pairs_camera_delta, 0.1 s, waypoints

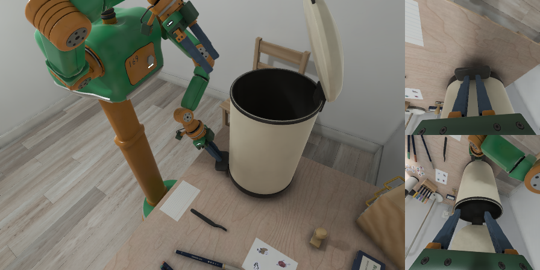R 21 -186 561, 62 64 45, 27 -71 65, 58. L 62 81 859, 55 63 55, 16 -73 67, 14. Camera 757, -7 -68 -73

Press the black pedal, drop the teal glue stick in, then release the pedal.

R: position x=-37 y=-5 z=+6 rotation rx=-0.2 ry=-0.8 rz=+0.9 | L: position x=-40 y=-42 z=-32 rotation rx=-0.2 ry=-0.2 rz=-0.6 grip=+44
